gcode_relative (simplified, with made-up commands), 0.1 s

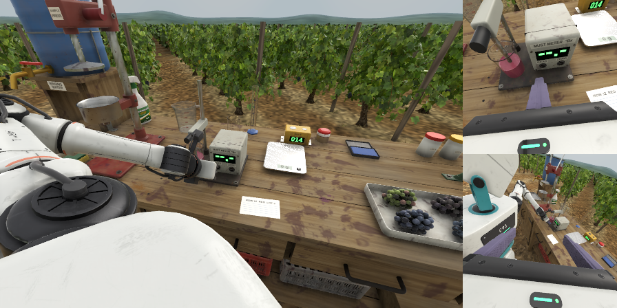R 331 -72 473, -22 87 -44, 95 29 9, 128. L 317 581 57, 50 50 -71, 71 -71 0, 0. Camera 115 77 498, 42 72 -55, 86 -51 0

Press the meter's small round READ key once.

T2 G91 G1 X8.5 Y3.3 Z-4.8 A0.1 B-0.3 C0.0 S0.3
